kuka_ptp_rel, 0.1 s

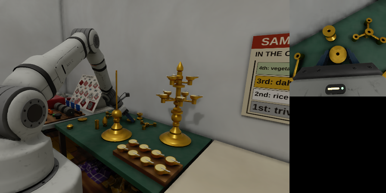R joints -30 55 88 -69 37 118, 706 222 18, 55 -34 -77, -52 -85 1, 57. Torso joints 449. Camera -26 -439 369, 78 59 -20, 61 -79 3

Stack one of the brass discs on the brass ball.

PTP_REL {A1 -0.02, A2 -1.42, A3 0.78, A4 0.73, A5 0.24, A6 -0.90}
GRIP(45.7)
